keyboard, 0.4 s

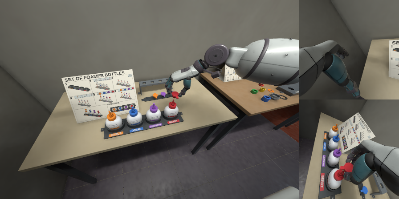R 149 368 438, -4 100 1, -96 -4 26, 32, tips 22 32 153, 33 85 155, 9 85 154. L -563 178 258, 0 100 -1, 84 -1 -54, 119, tips 21 14 152, 30 -130 154, 6 -130 154. Base. Head -14 44. Camera 579, 0 69 72, 100 0 0

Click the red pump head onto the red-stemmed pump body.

R> f18 s1 e4 x15
